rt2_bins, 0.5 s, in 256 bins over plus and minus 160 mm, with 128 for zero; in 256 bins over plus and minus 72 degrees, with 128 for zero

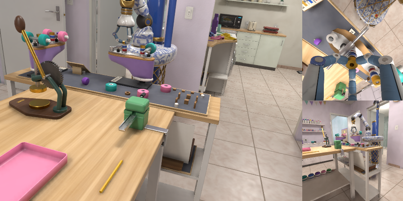R 473 50 1011, 1 1 -100, -26 97 1, 22, tips 0 -20 132, 16 8 132, -16 8 132. Base. Camera 1678 586 1246, -88 -26 -39, -32 94 10

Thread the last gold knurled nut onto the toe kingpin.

0 129 127 129 128 129 20 243 128 127 129 129 129 129 127 128 129 128 128 128
